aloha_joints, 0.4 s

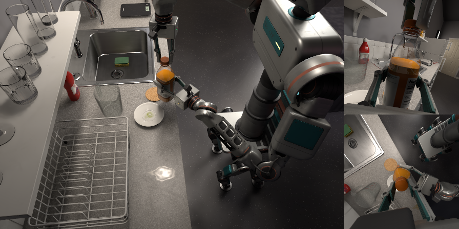R joints 117 -3 -98 56 -104 120 -54, 574 26 295, 0 0 -100, -95 31 0, 39. L joints 20 27 -33 118 -137 31 -20, 580 18 164, 61 -79 0, -79 -61 0, 71. Torso joints 337. Camera 620 825 960, -6 -60 -80, -100 9 0
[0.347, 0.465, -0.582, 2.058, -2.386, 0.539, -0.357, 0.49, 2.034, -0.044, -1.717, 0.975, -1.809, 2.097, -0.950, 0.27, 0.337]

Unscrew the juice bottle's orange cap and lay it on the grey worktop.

[0.349, 0.467, -0.582, 2.062, -2.390, 0.544, -0.357, 0.47, 2.067, -0.056, -1.773, 0.960, -1.737, 2.072, -1.966, 0.20, 0.337]
